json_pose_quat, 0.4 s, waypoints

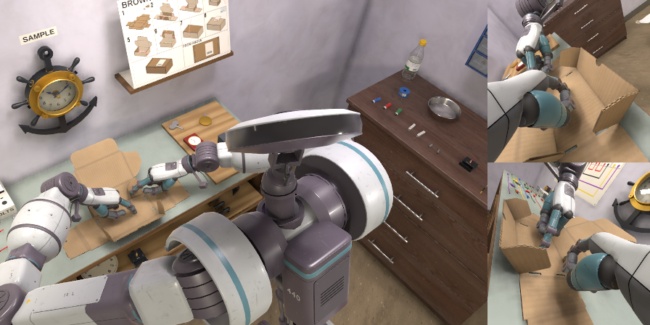R 633 -19 15, 19 28 -94, 54 77 34, 0, tips 45 95 117, 40 136 150, 7 50 80. L 627 159 10, -1 -5 -100, 7 100 -5, 0, tips 45 -96 117, 41 -136 150, 8 -50 80. Base. Camera -292 508 1367, 47 -49 -74, -63 -77 11
{"right": {"position": [0.633, -0.019, 0.015], "rotation": [0.049, 0.298, 0.939, 0.163], "gripper": 0.000, "thumb": [0.045, 0.095, 0.117], "index": [0.040, 0.136, 0.150], "middle": [0.007, 0.050, 0.080]}, "left": {"position": [0.627, 0.159, 0.010], "rotation": [0.004, -0.035, -0.999, 0.026], "gripper": 0.000, "thumb": [0.045, -0.096, 0.117], "index": [0.041, -0.136, 0.150], "middle": [0.008, -0.050, 0.080]}, "base": [0.000, 0.000, 0.000]}

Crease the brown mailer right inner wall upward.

{"right": {"position": [0.605, -0.042, 0.069], "rotation": [0.039, 0.251, 0.956, 0.148], "thumb": [0.045, 0.096, 0.117], "index": [0.041, 0.136, 0.149], "middle": [0.007, 0.050, 0.081]}, "left": {"position": [0.625, 0.159, -0.012], "rotation": [-0.003, -0.030, -0.999, -0.028], "thumb": [0.045, -0.096, 0.118], "index": [0.035, -0.128, 0.153], "middle": [0.007, -0.050, 0.080]}}
